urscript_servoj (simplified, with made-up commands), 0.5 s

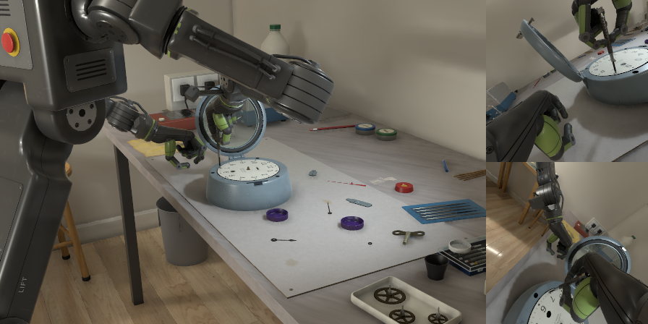R joints 45 50 -70 117 54 -45 1, 405 -87 122, 10 7 -99, 47 88 11, 0, tips 17 35 106, 19 53 108, 7 45 63, -10 43 56, -22 41 51. L joints 49 40 -97 98 -13 -25 93, 449 45 26, 16 -34 -93, -83 47 -31, 3, tips 17 -34 107, 18 -60 107, 6 -43 74, -10 -40 66, -21 -39 59. Torso joints 471. Base. Camera -638 -989 554, 74 59 -33, 61 -79 -4
right: servoj([0.7820, 0.8748, -1.2217, 2.0412, 0.9448, -0.7823, 0.0238])
right: rq_move(255)
right: set_thumb([0.017, 0.035, 0.106])
right: set_index([0.019, 0.053, 0.108])
right: set_middle([0.007, 0.045, 0.063])
right: set_ring([-0.010, 0.043, 0.056])
right: set_little([-0.022, 0.041, 0.051])
left: servoj([0.8604, 0.7032, -1.6864, 1.7171, -0.2326, -0.4392, 1.6164])
left: rq_move(248)
left: set_thumb([0.017, -0.034, 0.107])
left: set_index([0.018, -0.060, 0.107])
left: set_middle([0.006, -0.043, 0.074])
left: set_ring([-0.010, -0.040, 0.066])
left: set_little([-0.021, -0.039, 0.059])
set_torso([0.471])
set_base([0.000, 0.000, 0.0000])

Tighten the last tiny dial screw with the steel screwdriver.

right: servoj([0.6257, 0.8162, -1.1201, 2.1441, 0.5149, -0.9882, 0.5150])
right: set_thumb([0.018, 0.048, 0.098])
right: set_index([0.022, 0.041, 0.100])
right: set_ring([-0.011, 0.043, 0.056])
right: set_little([-0.021, 0.041, 0.052])
left: servoj([0.8615, 0.7024, -1.6870, 1.7157, -0.2311, -0.4385, 1.6162])
left: rq_move(247)
left: set_middle([0.006, -0.043, 0.073])
